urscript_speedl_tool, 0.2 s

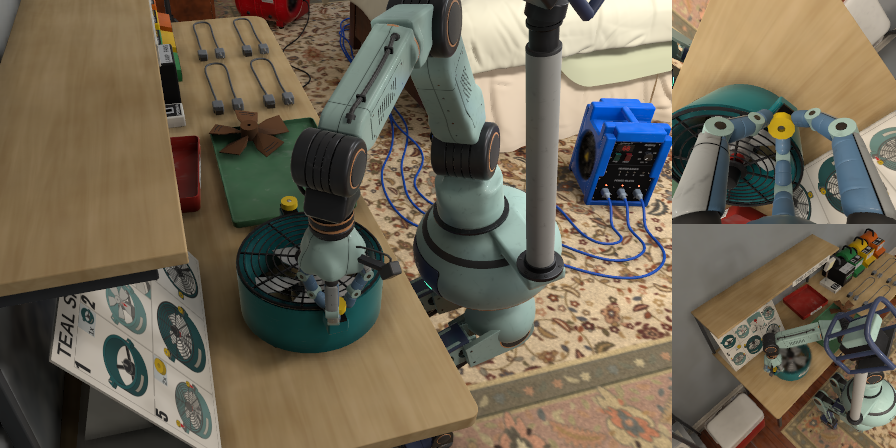R 4 652 632, 3 100 2, -88 4 -47, 23, tips 0 -22 146, 17 8 145, -16 8 145. Base. Camera 772, 1 62 78, 100 -1 0

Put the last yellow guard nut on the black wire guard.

speedl(in_tool([-0.006, -0.002, 0.001, 0.00, 0.08, 2.21]), a=5)
rq_move(240)
set_thumb([0.000, 0.000, 0.000])
set_index([0.000, 0.000, 0.000])
set_middle([0.000, 0.000, 0.000])
set_base([0.000, 0.000, 0.00])
